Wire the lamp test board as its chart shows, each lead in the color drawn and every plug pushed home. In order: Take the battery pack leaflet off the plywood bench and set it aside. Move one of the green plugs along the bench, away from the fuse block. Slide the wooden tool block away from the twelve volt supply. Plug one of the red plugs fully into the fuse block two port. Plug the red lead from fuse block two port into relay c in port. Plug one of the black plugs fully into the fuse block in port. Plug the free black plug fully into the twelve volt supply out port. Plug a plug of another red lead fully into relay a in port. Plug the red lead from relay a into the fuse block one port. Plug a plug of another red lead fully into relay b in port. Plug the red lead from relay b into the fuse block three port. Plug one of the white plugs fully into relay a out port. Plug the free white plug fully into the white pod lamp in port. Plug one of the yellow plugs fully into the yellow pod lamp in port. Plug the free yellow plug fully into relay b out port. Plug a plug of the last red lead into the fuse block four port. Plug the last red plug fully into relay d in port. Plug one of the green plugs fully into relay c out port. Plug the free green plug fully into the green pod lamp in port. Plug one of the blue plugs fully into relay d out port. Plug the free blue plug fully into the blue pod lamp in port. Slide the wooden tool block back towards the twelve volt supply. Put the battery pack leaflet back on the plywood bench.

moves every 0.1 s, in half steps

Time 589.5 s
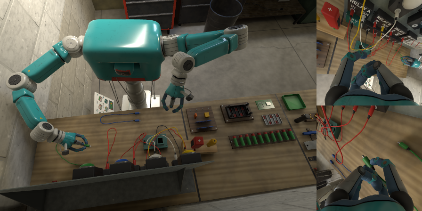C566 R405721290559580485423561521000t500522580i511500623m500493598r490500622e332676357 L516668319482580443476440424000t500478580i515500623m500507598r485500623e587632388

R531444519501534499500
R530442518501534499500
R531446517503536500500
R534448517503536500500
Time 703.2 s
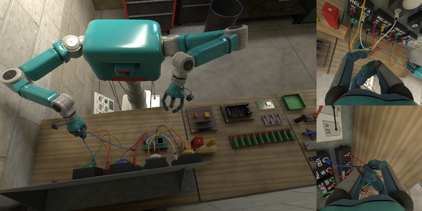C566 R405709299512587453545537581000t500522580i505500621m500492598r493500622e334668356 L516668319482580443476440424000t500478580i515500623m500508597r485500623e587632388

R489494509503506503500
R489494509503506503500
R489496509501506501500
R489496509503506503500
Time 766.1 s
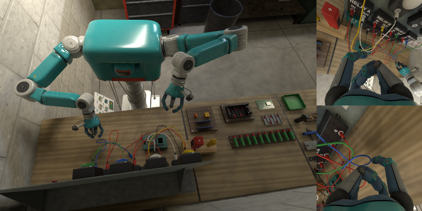C566 R417724303507580440490560579000t500522580i516500623m500492598r484500623e342680350 L516668319482580443476440424000t500478580i515500623m500508597r485500623e587632387

hold
hold
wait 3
R500504492
R500510483
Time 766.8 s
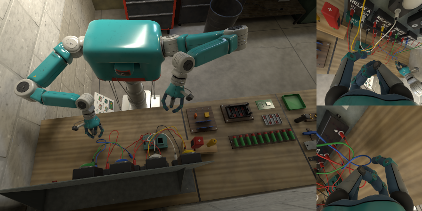C566 R417725302507580440490560579000t500522580i516500623m500493598r484500623e342680350 L516668319482580443476440424000t500478580i515500623m500507598r485500623e587632387

R503514480
R503514483
R501516484
R501516487
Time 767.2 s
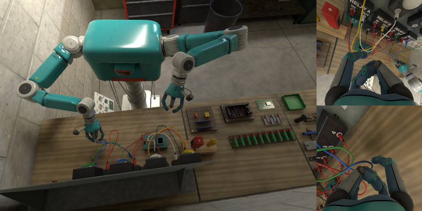C566 R417728298507580440490560579000t500522580i516500623m500492598r484500623e344683349 L516668319482580443476440424000t500478580i515500623m500508597r485500623e587632387

R501514487
R501512490
R501506496
R500500500
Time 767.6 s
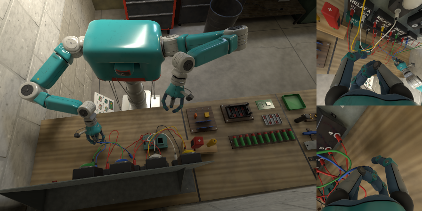C566 R418731296507580440490560579000t500522580i516500623m500493598r484500623e344684349 L516668319482580443476440424000t500478580i515500623m500507598r485500623e587632387

hold
hold
Ri488500497r511500498
hold
Ri488500497r512500497
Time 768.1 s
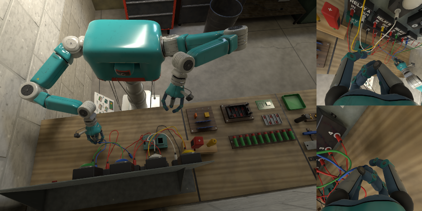C566 R418731296507580440490560579000t500522580i507500621m500492598r492500622e344684349 L516668319482580443476440424000t500478580i515500623m500508597r485500623e587632387

Rr508500498
hold
hold
hold
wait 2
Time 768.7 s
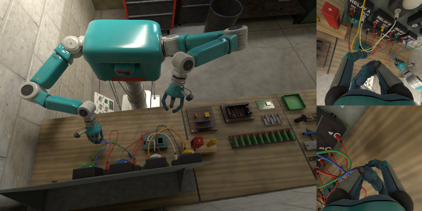C566 R418731296507580440490560579000t500522580i505500621m500493598r495500622e344684349 L516668319482580443476440424000t500478580i515500623m500507598r485500623e587632387

R486492506503500500500
R472486512507500501500
R463482515508500500500e473474516
R461480515508500500500
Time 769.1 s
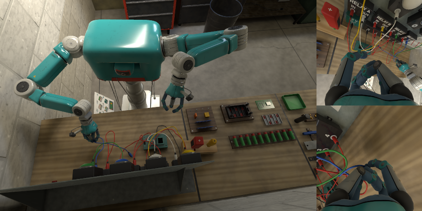C566 R413729297507582443490557581000t500522580i505500621m500492598r495500622e340681351 L516668319482580443476440424000t500478580i515500623m500508598r485500623e587632387

R459476513510500501500
R459472513510500501500
R461466509510500501500
R462462505510500501500
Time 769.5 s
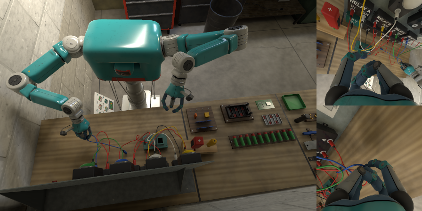C566 R404724300507586449489551585000t500522580i505500621m500493598r495500622e334676356 L516668319482580443476440424000t500478580i515500623m500507598r485500623e587632387

R467458499510500501500
R470456496507500501500
R473454493507500501500
R474454492507500501500
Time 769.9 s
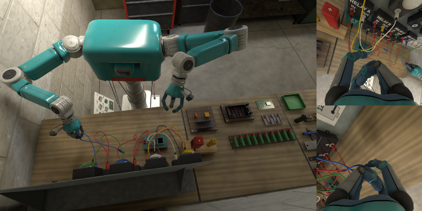C566 R397714299506589455489545589000t500522580i505500621m500493598r495500622e331670358 L516668319482580443476440424000t500478580i515500623m500508598r485500623e587632387

R477452489507500501500
R479452488507500501500
R481452485506500500500
R483452483504500501500
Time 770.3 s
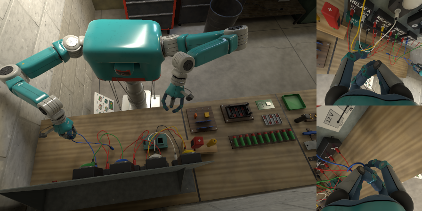C566 R393706296506591459488541590000t500522580i505500621m500492597r495500622e331665359 L516668319482580443476440424000t500478580i515500623m500508598r485500623e587632387

R484452482504500501500
R487452479504502501500
R487454479503502500500
R487454479503500500500
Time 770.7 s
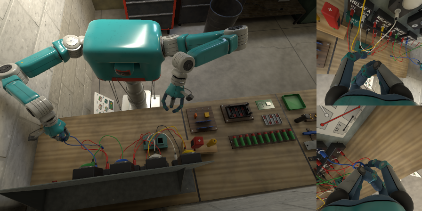C566 R389695291505593462489538592000t500522580i505500621m500493598r495500622e333661358 L516668319482580443476440424000t500478580i515500623m500507598r485500623e587632387

R487458479
R488462478
R491470480
R491476486
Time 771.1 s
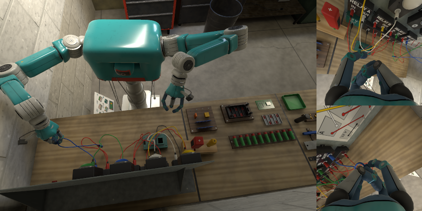C566 R387688286505593463489537592000t500522580i505500621m500492598r495500622e335658356 L516668319482580443476440424000t500478580i515500623m500508597r485500623e587632387

R494486492
R499492499
hold
hold
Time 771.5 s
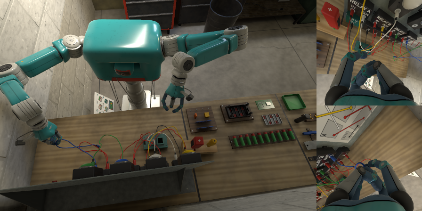C566 R387687286505593463488537592000t500522580i505500621m500493598r495500622e336658356 L516668319482580443476440424000t500478580i515500623m500507598r485500623e587632387

hold
hold
hold
hold
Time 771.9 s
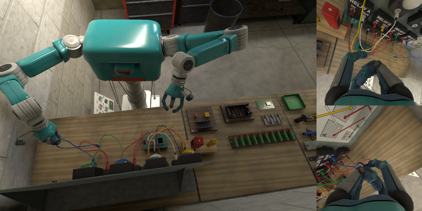C566 R387687286505593463489537592000t500522580i505500621m500493598r495500622e336658356 L516668319482580443476440424000t500478580i515500623m500508598r485500623e587632387

hold
hold
hold
R503490500497506500500
R507482499496512501500
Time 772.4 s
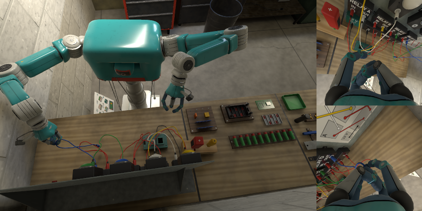C566 R387687286505593463489538592000t500522580i505500621m500492597r495500622e336657356 L516668319482580443476440424000t500478580i515500623m500508598r485500623e587632387

R511478500496514501500
R511476500494516500500
R511476500494516500500
R511476500494516500500
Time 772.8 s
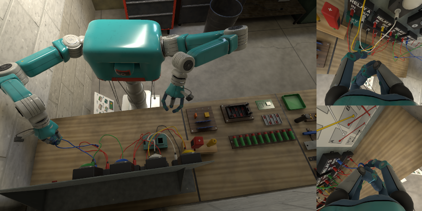C566 R389682285499591459500541591000t500522580i505500621m500493598r495500622e339655354 L516668319482580443476440424000t500478580i515500623m500507598r485500623e587632387

R513476498494516500500
R513476498494516500500
R513476498494514500500
R514476497493514501500
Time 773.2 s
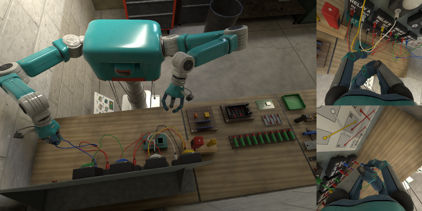C566 R391678284495590456510544589000t500522580i505500621m500492598r495500622e342652352 L516668319482580443476440424000t500478580i515500623m500508597r485500623e587632387

R517476497493516501500
R518476496494516500500e523480491
R518474496496516501500
R518474496494514503500
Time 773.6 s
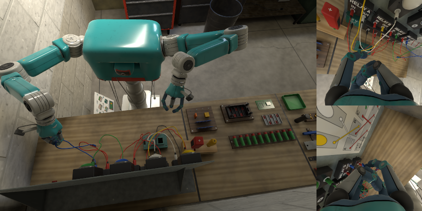C566 R395673283488587453521549585000t500522580i505500621m500493598r495500622e347648350 L516668319482580443476440424000t500478580i515500623m500507598r485500623e587632387

R520478497493514501500
R517478497494514500500
R514480497496512501500
R511482497496510501500
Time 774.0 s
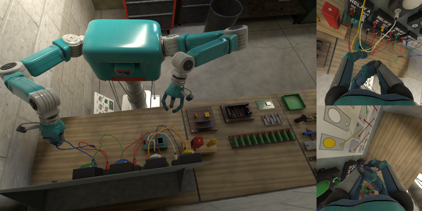C566 R399669281482585451528552581000t500522580i505500621m500492598r495500622e352646348 L516668319482580443476440424000t500478580i515500623m500508598r485500623e587632387

R508488500
hold
hold
hold
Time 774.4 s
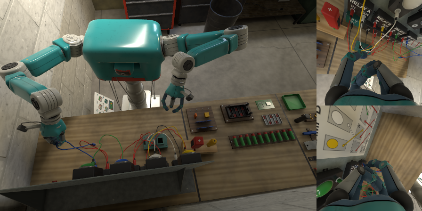C566 R400668281481585451530553579000t500522580i505500621m500492598r495500622e354645348 L516668319482580443476440424000t500478580i515500623m500507598r485500623e587632387

hold
hold
hold
R501498504499502501500
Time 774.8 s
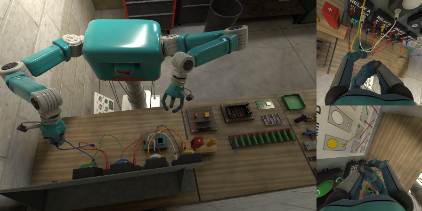C566 R400668281481585450530553579000t500522580i505500621m500493598r495500622e354645348 L516668319482580443476440424000t500478580i515500623m500507598r485500623e587632387

R510500518496508501500
R523502534492512503500
R530504546490516504500e513476504
R535508553490520504500e520460508
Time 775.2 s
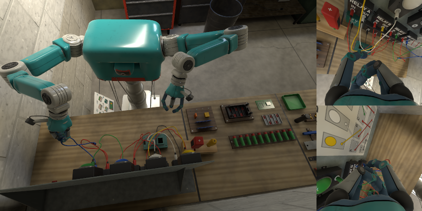C566 R404669287475582448535558574000t500522580i505500621m500492598r495500622e355643348 L516668319482580443476440424000t500478580i515500623m500508597r485500623e587632387

R533512555490522504500e524456510
R530518552490522504500e528458508
R525524549493522504500e531460508
R520528548494524503500e534462508
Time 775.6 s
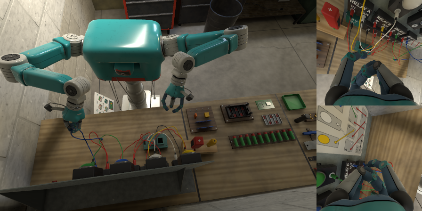C566 R410673298464577448544564563000t500522580i505500621m500493598r495500622e361634350 L516668319482580443476440424000t500478580i515500623m500507598r485500623e587632387

R516530544494522503500e535468507
R512530537497520503500e533476504
R509524528499516501500e530484501
R507516521499512501500e521488501
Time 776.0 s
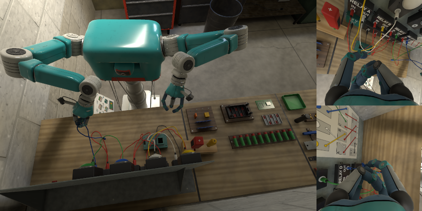C566 R412679305455575451551566555000t500522580i505500621m500493598r495500622e368628351 L516668319482580443476440424000t500478580i515500623m500508598r485500623e587632387

R503510514499506501500
hold
hold
hold
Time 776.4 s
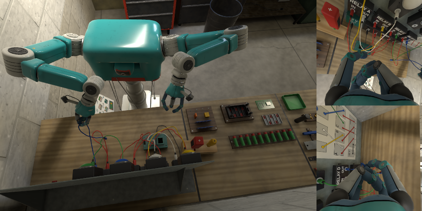C566 R413681307453574452552567552000t500522580i505500621m500492598r495500622e369628351 L516668319482580443476440424000t500478580i515500623m500507598r485500623e587632387

R501506501501494499500
R501518499503488497500
R500524497504484496500
R500524497504482496500
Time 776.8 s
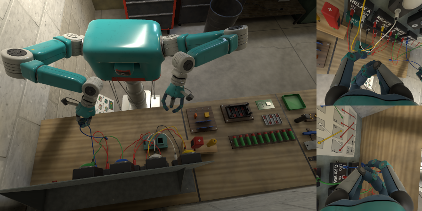C566 R413685306458576450550565557000t500522580i505500621m500493598r495500622e367629351 L516668319482580443476440424000t500478580i515500623m500507598r485500623e587632387

R500522497506482497500
R500516497504482499500
R500512494503482497500
R500508492503482497500
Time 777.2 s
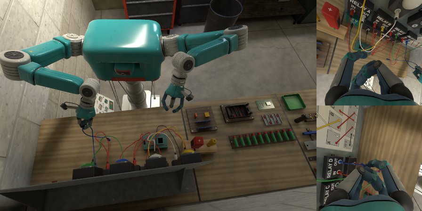C566 R413689305466578448542562566000t500522580i505500621m500492598r495500622e363632350 L516668319482580443476440424000t500478580i515500623m500508597r485500623e587632387

R500504489504482499500
R503502489504482499500
R503500489503482497500
R500500489503482497500
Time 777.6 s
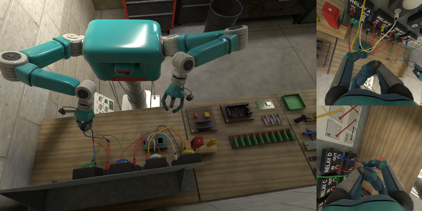C566 R414691303473580446535560572000t500522580i505500621m500493598r495500622e359634351 L516668319482580443476440424000t500478580i515500623m500507598r485500623e587632387

R500502489504482499500
R501502487503482500500
R501500487503482500500
R500500489503482497500
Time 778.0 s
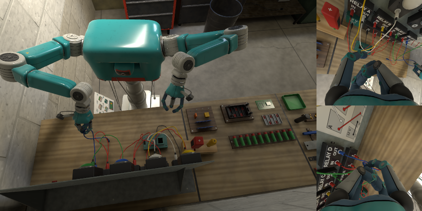C566 R414691299482582445524558578000t500522580i505500621m500492598r495500622e356636351 L516668319482580443476440424000t500478580i515500623m500508598r485500623e587632387

R501502490503482497500
R501506490504484499500
R503510491504484499500
R501514493503482500500
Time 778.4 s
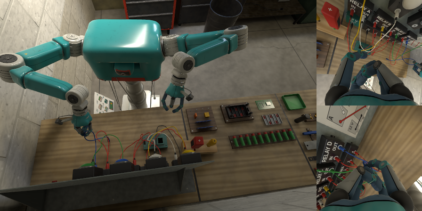C566 R415693297491584446515555582000t500522580i505500621m500492597r495500622e353638352 L516668319482580443476440424000t500478580i515500623m500507598r485500623e587632387

R500516497503484500500
R500516497503486500500
R501514499503490500500e493504501
R501510499503492500500
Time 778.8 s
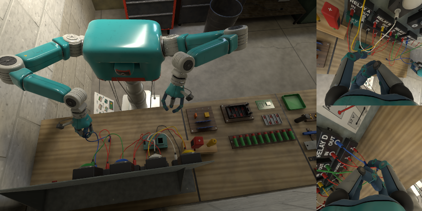C566 R415697296496585447506553584000t500522580i505500621m500493598r495500622e351640352 L516668319482580443476440424000t500478580i515500623m500507598r485500623e587632387

R501504501
hold
hold
hold
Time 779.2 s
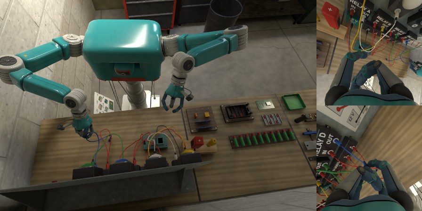C566 R415698296497585447505553585000t500522580i505500621m500492598r495500622e351640352 L516668319482580443476440424000t500478580i515500623m500508597r485500623e587632387

R487482496
R472468492499504499500
R462458488499506499500
R457456486500506500500
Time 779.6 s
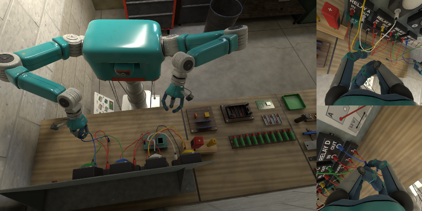C566 R410693294497585447507553585000t500522580i505500621m500493598r495500622e347639354 L516668319482580443476440424000t500478580i515500623m500507598r485500623e587632387

R457454484500508500500
R457454481500510500500
R456458476500510500500
R457462475501510501500
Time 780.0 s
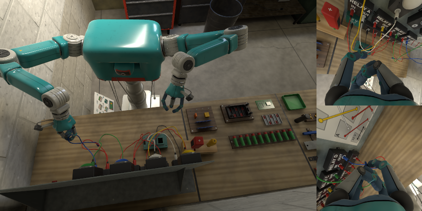C566 R401684289493585448512553584000t500522580i505500621m500492598r495500622e344637358 L516668319482580443476440424000t500478580i515500623m500508598r485500623e587632387

R461466474501510501500
R467470476500508500500
R474476481500508500500
R480480486501506499500
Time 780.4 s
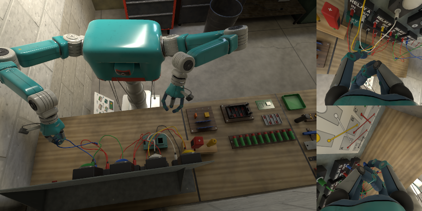C566 R393678284490585449518552584000t500522580i505500621m500492598r495500622e344636358 L516668319482580443476440424000t500478580i515500623m500507598r485500623e587632387

R490488493
hold
hold
hold
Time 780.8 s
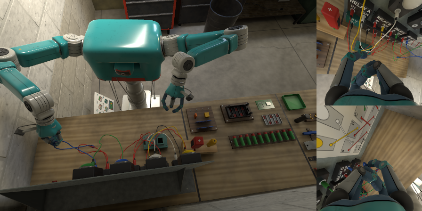C566 R392677283490586450519551584000t500522580i505500621m500493598r495500622e344636358 L516668319482580443476440424000t500478580i515500623m500507598r485500623e587632387

R500498503
hold
hold
hold
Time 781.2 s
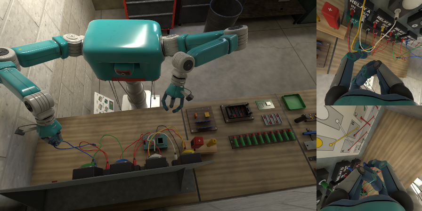C566 R392677283490586450519551584000t500522580i505500621m500492598r495500622e344636358 L516668319482580443476440424000t500478580i515500623m500508597r485500623e587632387

hold
hold
hold
hold
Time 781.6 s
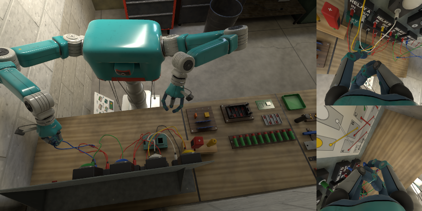C566 R392677283490586450519551584000t500522580i505500621m500493598r495500622e344636358 L516668319482580443476440424000t500478580i515500623m500507598r485500623e587632387

hold
hold
hold
hold
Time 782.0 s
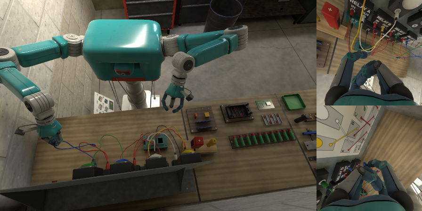C566 R392677283490586450519551584000t500522580i505500621m500492598r495500622e344636358 L516668319482580443476440424000t500478580i515500623m500508598r485500623e587632387

hold
hold
hold
hold
Le503510494
